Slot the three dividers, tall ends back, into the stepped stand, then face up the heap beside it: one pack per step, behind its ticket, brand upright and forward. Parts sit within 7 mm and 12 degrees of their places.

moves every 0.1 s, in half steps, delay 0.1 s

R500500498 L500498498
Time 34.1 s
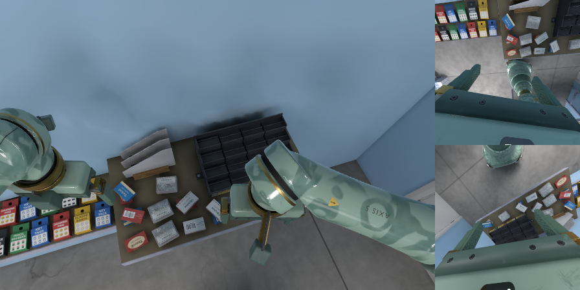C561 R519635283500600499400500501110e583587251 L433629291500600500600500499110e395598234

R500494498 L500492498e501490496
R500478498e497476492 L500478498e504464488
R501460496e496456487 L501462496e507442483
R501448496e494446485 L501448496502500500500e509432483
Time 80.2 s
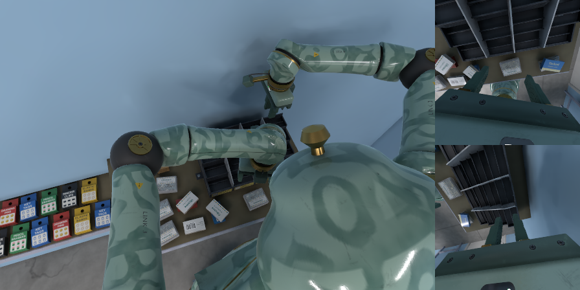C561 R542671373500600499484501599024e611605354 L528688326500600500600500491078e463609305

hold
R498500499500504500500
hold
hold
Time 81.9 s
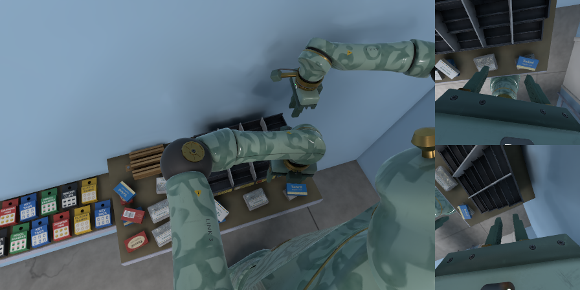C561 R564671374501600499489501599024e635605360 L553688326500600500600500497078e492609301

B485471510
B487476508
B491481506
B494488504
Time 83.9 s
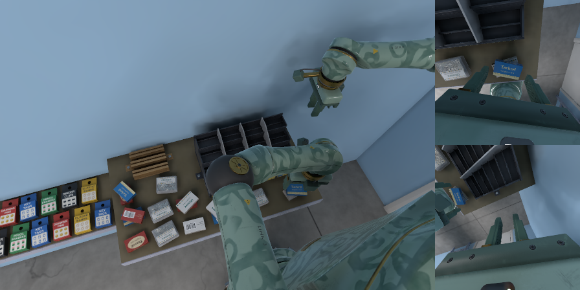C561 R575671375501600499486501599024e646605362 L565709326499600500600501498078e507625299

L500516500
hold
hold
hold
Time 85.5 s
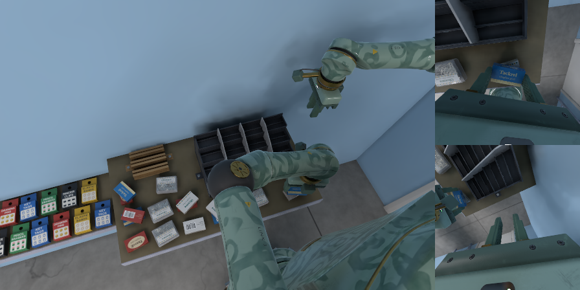C561 R573671373498600498491502600032e644606363 L565709326499600502600501496063e504623298

R398502418483556527500 L433450491509534482500
R375502399477566533500 L403452485515550472500
R362502388472572534500 L375448481522562464500
R360500387464574534500 L363446478529568464500
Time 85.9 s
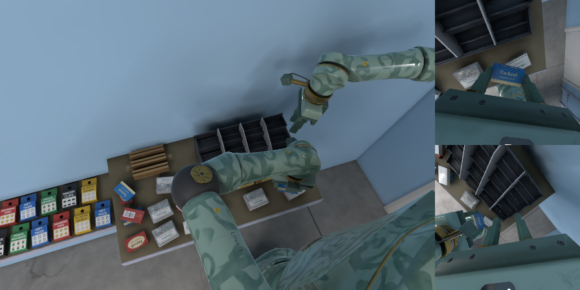C561 R551672355476597491531517594032e634617364 L549698324517598507594486468063e475621285

R363500387458572533500 L358444478537570464500e355534328
R368500390454566533500 L362444480542566467500e395558320
R372498395452562529500 L359446481547562470500e431550327
R380496402451556526500 L360448479548558471500
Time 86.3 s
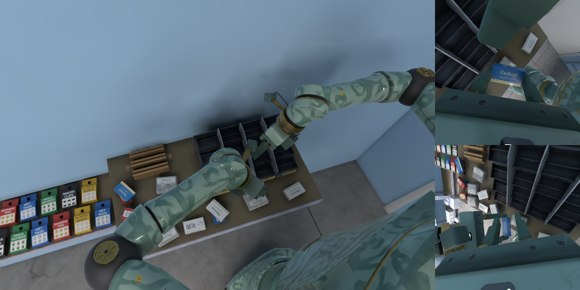C561 R522672332449584482564551558032e617634361 L520686319547587517562482424063e451629248

R405496422459544521500 L382454481545548476500
R434500447470530514500 L412466486537534483500
R464498471483516508500 L451480495521520489500
R486500489492506505500 L479492499508508495500
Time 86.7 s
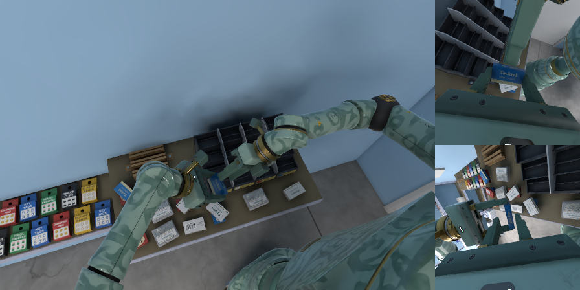C561 R504672317435572478569569523032e607646353 L497677315565572523533500406063e448631233

L496498500503502499500
hold
hold
hold
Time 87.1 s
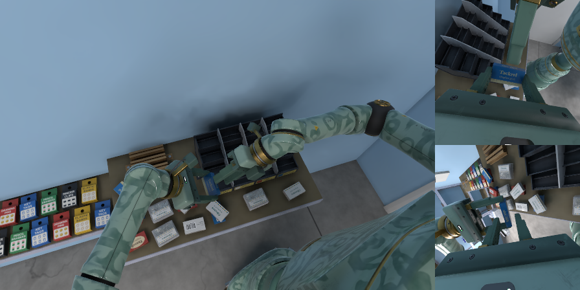C561 R503672316433571477568570521032e607647353 L496677315567571523531502405063e448631232

hold
hold
R489508498503500502500
R478516498505500503500
R473522495
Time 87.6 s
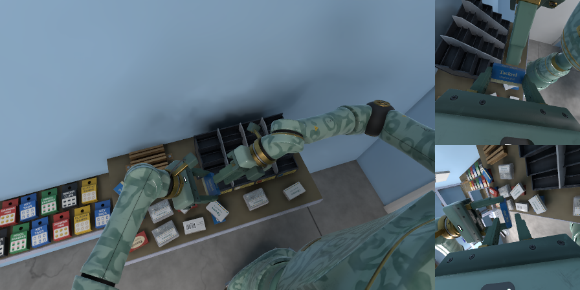C561 R502673316433571478567571522032e605648352 L496677315566571523531502405063e448631232

R475520494
R486514496
R497504498499500502479
hold
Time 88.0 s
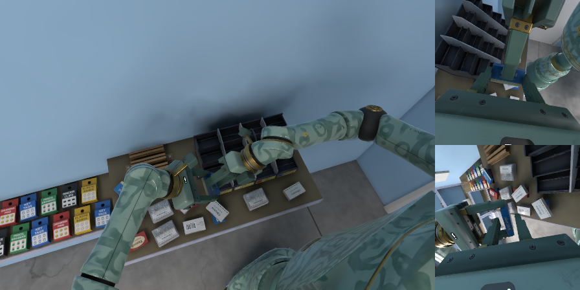C561 R497677315432570479567571523026e603649350 L496677315567571523531502405063e448631232

hold
hold
R503498499500500500497 L498500499500500500517
hold
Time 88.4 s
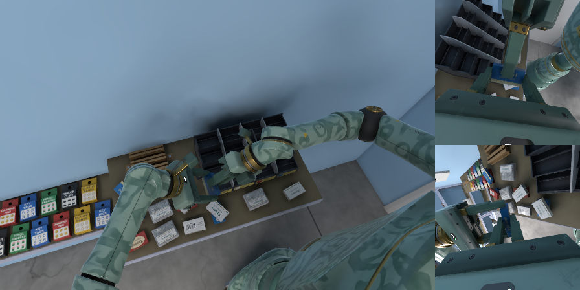C561 R497677315432570478566571522013e603649350 L496677315567571523531502405072e448631232

hold
R500500500
L500498500
L495492497
L487484494
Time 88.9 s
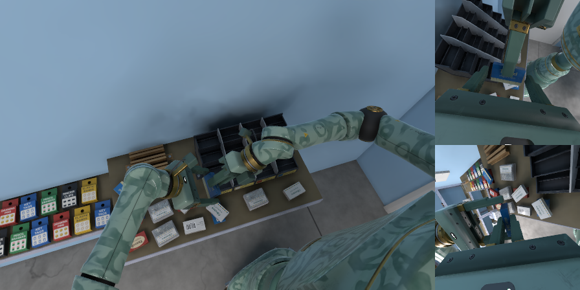C561 R498677315432570478566571522013e603649350 L496677315567571523531502405080e448631232

R508500503506498499500 L481478493
R519504507512490496500 L479480492499498502500
R547512520528474489500 L492506490487492513500
R578518534543456484500 L509538489474484526500
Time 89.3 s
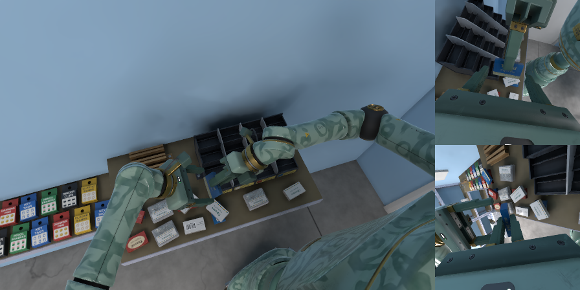C561 R500677317435573479566568531013e605646353 L492674314565572523532501405080e447628231

R607526548554438477500 L527570486463470545500
R627532558558424470500 L535592482456458560500
R636534561557414465500 L536598480457452565500
R638532562552408462500 L530592481464452565500
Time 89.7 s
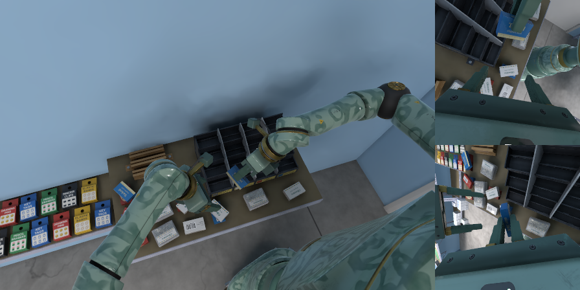C561 R524683327457589486548536580013e616629362 L497690310531594511555491417080e449626244

R635530563543406461500 L519564488478464550500
R630530560534408460500 L510534492488478530500
R610532547524422465500 L504514493494490513500
R582532535513440471500
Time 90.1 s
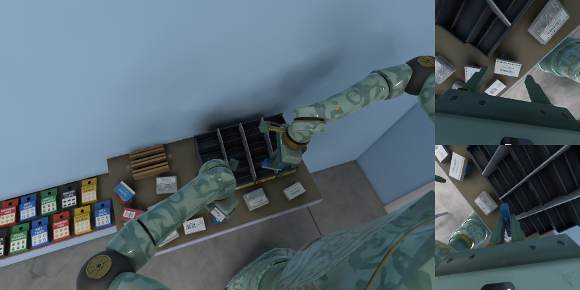C561 R551690340489599496490503599013e624615365 L501702308499600500574500433080e454627258

R547530520507466481500 L500500500
R521526511504484490500
R506516501
hold
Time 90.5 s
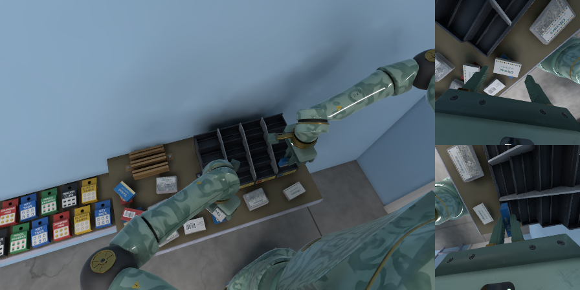C561 R560696344500600499469501595013e624615365 L501702308499600499574500433080e455627258

R501500498
hold
hold
R500508500 L500508500502498501500
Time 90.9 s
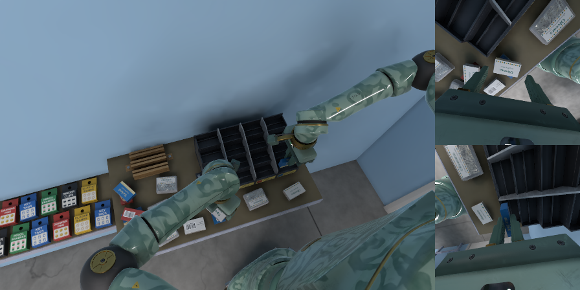C561 R560697344500600499469501595013e624615365 L501702308499600499574500433080e455627258

R501520498501502503500 L498520499
R501534498 L499534497503498499500
R503540499e494518499 L501542498
R501536498 L500536500
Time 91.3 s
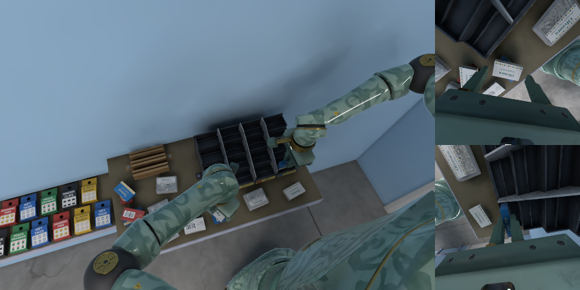C561 R560703344499600499469501595013e624618365 L501708308499600501575501434080e455631257

R500524500 L500526500
R500512500 L501512498
L501504498
hold
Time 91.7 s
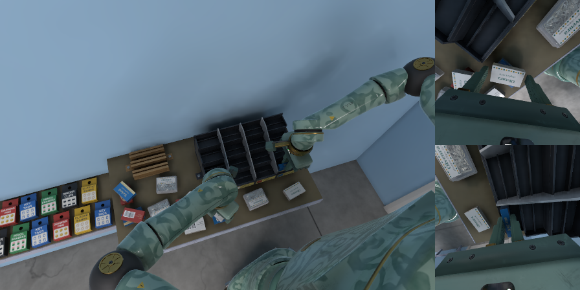C561 R560706344499600499469501595013e623620365 L501712308499600501575501434080e456634257

L500500500
R501502498500500500510 L500500500500500500481
hold
hold
R500500500
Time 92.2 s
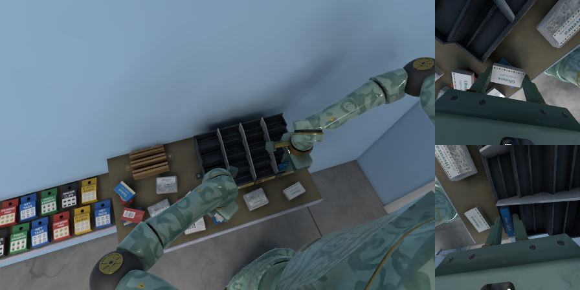C561 R560707344499600499469501595023e623620365 L501712308499600501575501434063e456634257

R500498500 L501496498
R500488500 L501488498
R501476498 L500478500
R499462497 L500466500501494498500
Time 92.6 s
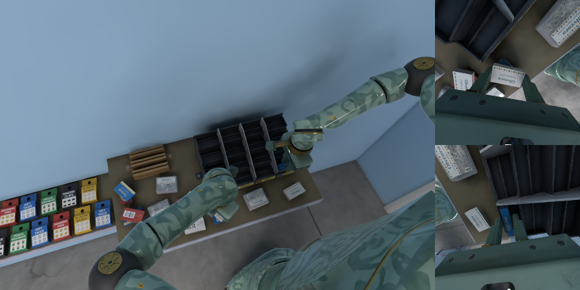C561 R560704344499600499469501595023e623619365 L501710308499600501575502434063e456632257

R495456497501506503509 L500458500501486494500
R477458488498520511500 L498460503502466489500
R455464477497538520500 L497466505502446482500
R429464463492562528500 L495468508500424474500
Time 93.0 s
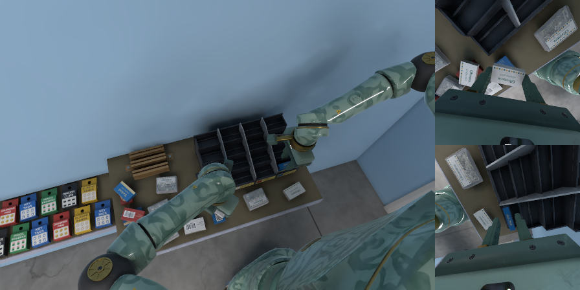C561 R555696342492600499484500599032e624617365 L500702309506600503589496454063e453628254

R407456452487580537500 L494464510496408465500
R393450445478590543500 L494460510490398459500
R388448442472592546500 L494456510484396457500
R386446441462590547500 L493454512476396455500
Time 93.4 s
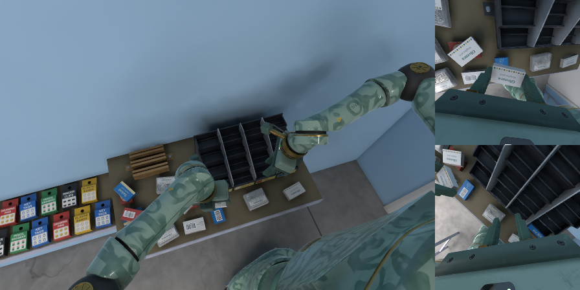C561 R534686331464593500543517589032e618627363 L499694311529595510592469524063e449626244

R386446441454584547500 L493454512470398450500
R391448444451576545500 L493456512463402449500
R400450449449566541500 L494456510459408449500
R423460461457550532500 L494456510456416449500
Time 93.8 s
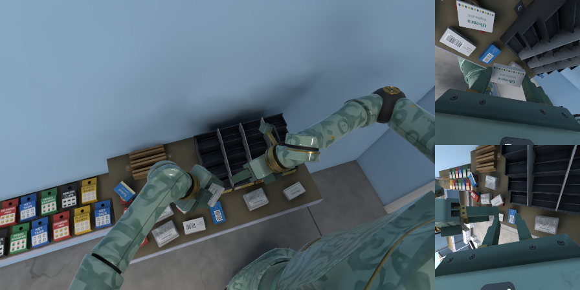C561 R511675319437577498570558542032e608643356 L497684314552584517537460584063e447623237

R449472473469532523500e474534474 L494460510457428455500
R472486485483516513500e487510490 L496470507464446463500
R491494492494506506500e495502497 L497480505474464474500
R499498497 L499488502485480486500
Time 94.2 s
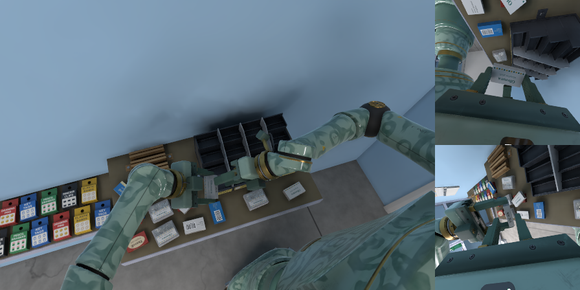C561 R503671315429570498568570521032e604647352 L496678315565572522488481597063e446622235

L500494500493492493500
hold
hold
hold
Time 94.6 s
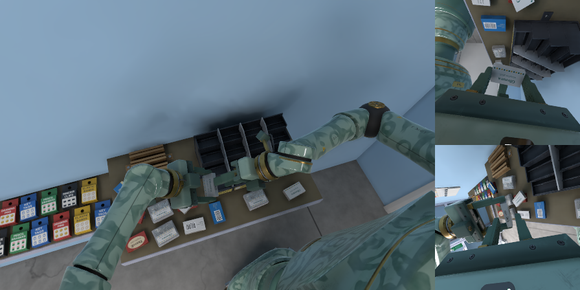C561 R503671315428570498568570521032e604647352 L496677316567571522484485597063e446622235

R488510500e492498497
R475522499502498501500e484498495
R471526498e479502492
R473526498
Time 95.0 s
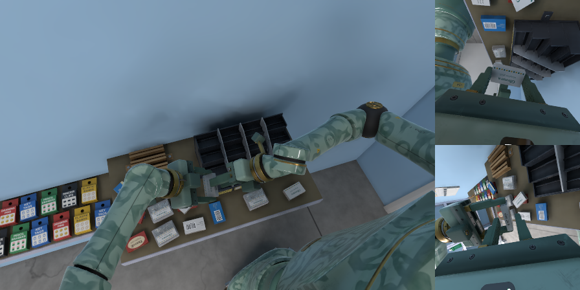C561 R499675315428570498568570523032e601647351 L496677315567571522484484597063e446622235

R484516499
R497504498500500500479
hold
hold
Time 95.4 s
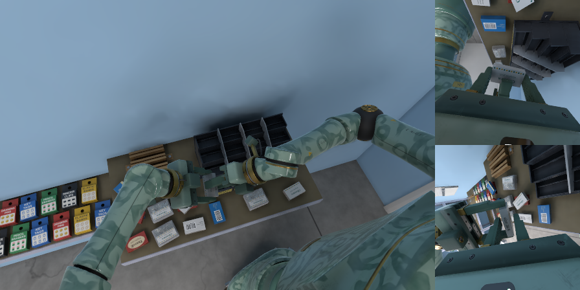C561 R497677315428570498567570523013e600648350 L496677315567571522484484597063e446622235

R500500500 L500498500500498500497
L500498500500498500517
R500498500500500500497
R500500500500500500497
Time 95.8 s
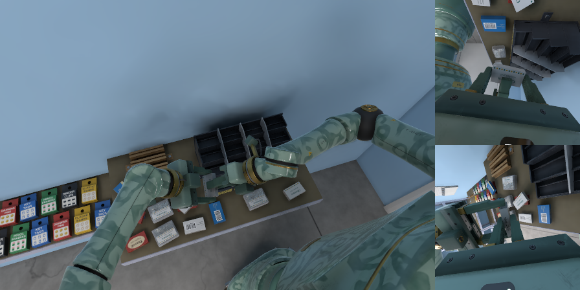C561 R497677315428570498568570523013e600648350 L496677316566571522484485597080e446621235

L501500498
L499500497
R503498499 L495492497
L487484494
R503500502504498498500 L481478493
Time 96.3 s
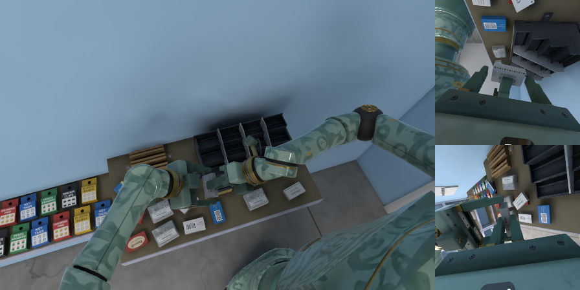C561 R497677315428570498568570523013e600648350 L495676315566571523483485597080e446621233

R505502503509492494500 L476480492501502503500
R515508509520480487500 L478500493505510515500
R527516517534466476500 L482526496508520529497e500488512
R539524524544448466500 L478558498510536549500
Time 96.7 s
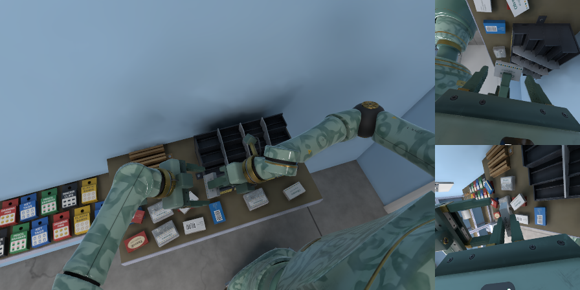C561 R499679316434575498569562537013e598641353 L490675314562575521489481598080e445619233

R548528530549432460500 L469580497511552566500
R553530533546422456500 L463590496508564574500
R553528533541416453500 L463586496502566572500
R553528533534408453500 L467574496497560562500
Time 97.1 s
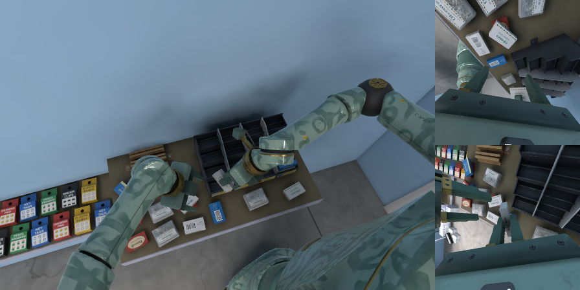C561 R509685323459591499550523584013e594624358 L484691313528596508537481591077e448619244

R553530533526406455500 L473558498493550550500
R550534529516412458500 L485534498494530529500
R544538525509422463500 L494514499497512512500
R530534516504442474500
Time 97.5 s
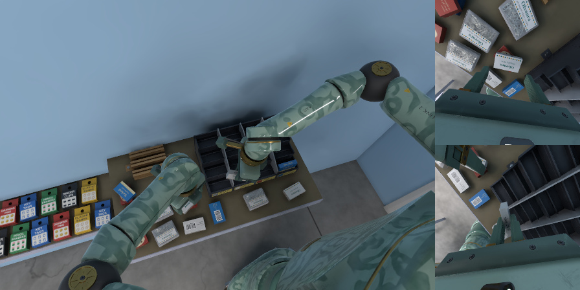C561 R520692330490599498491501600013e589614356 L479702313500600499565500576077e451621252

R518526509501464484500
R510514504500484493500
R504506500
hold
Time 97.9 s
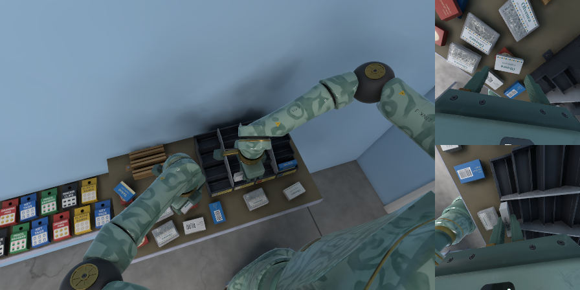C561 R523697332501600498469502595013e587615355 L479702313500600499566501575077e451621252

hold
hold
R502504501502500497500 L500508500502500501500
R502510504503500495500 L500520500
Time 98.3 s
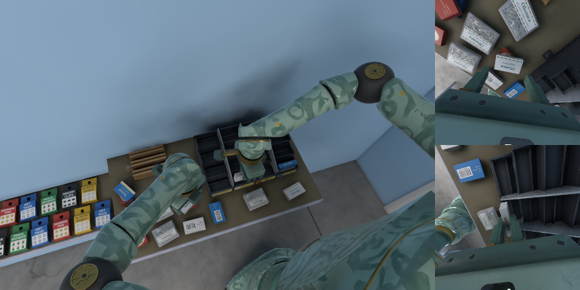C561 R524697332502600498469502595013e586615355 L479703313500600500566500575077e451621252

R502520504503500495500 L498532499502500501500
R503530502502500497500 L498540499502500501500
R502534501 L500536500
R500532500 L502526501
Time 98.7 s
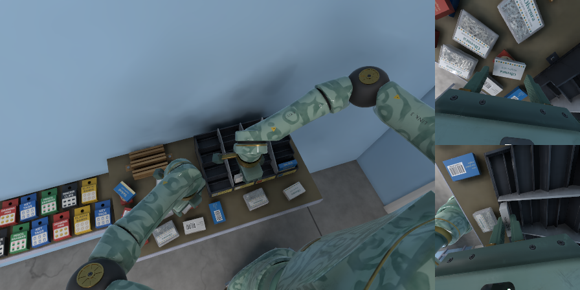C561 R524703333504600500469502595013e585618353 L478710313499600501566500575077e452626253

R501524498 L502512501
R501516498 L501504498
hold
hold
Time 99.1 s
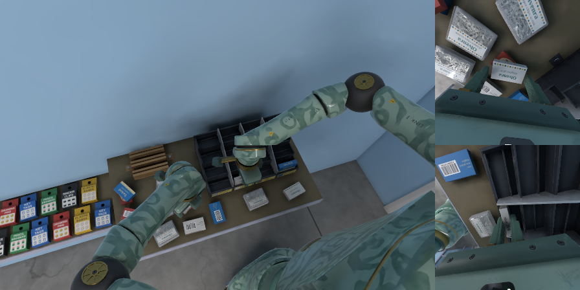C561 R524707333504600500469501595013e584620353 L479712313499600501566500575077e452627253

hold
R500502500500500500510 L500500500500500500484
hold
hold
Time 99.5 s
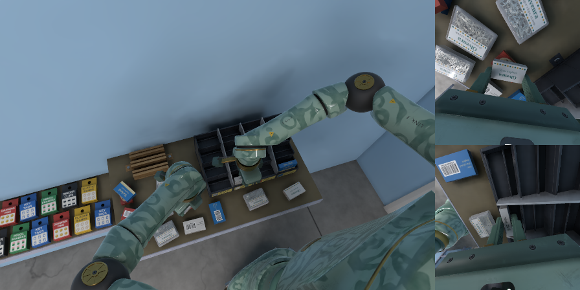C561 R524707333504600500469501595023e584621353 L478712313499600501566500575063e452627253

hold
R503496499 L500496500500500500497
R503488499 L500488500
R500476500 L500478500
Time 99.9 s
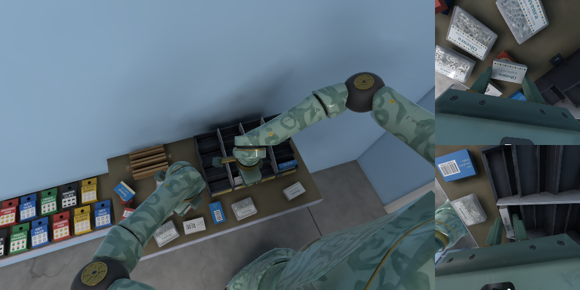C561 R524706333504600500469501595023e584620353 L478711313499600501566500575063e452626253

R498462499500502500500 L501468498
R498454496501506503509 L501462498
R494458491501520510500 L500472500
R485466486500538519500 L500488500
